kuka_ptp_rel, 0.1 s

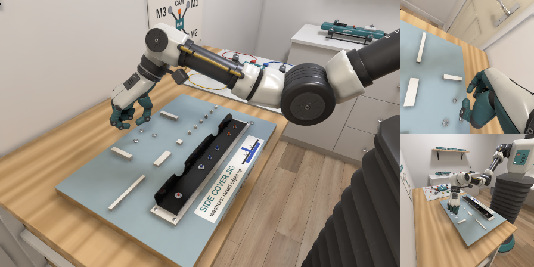R joints 41 4 68 25 -78 -45, 630 -204 73, 5 -7 -100, 73 68 -1, 5, tips 17 33 106, 18 62 108, 7 43 74, -10 40 65, -22 39 59. Torso joints 389. Base. Camera 364 276 459, 15 -78 -61, -97 -22 4

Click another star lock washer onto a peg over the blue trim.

GRIP(5.1)
